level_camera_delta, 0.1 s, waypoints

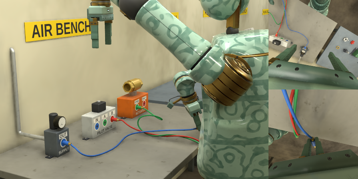R 272 520 1602, 34 94 3, -8 0 100, 14. L -109 130 1324, 0 100 0, -28 0 -96, 110. Base. Camera 1434, 0 22 98, 100 1 0

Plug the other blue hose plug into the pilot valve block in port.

R485480492500482500486 L500500500500500500500 B500500500
